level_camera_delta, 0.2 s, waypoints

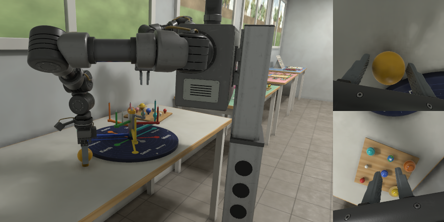R -122 237 1505, 0 100 0, -98 0 -21, 26. L -296 430 898, 0 100 0, -33 0 94, 71. Base. Camera 469, 1 26 97, 100 -3 0

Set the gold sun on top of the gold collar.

R500500500 L500499500500500500470
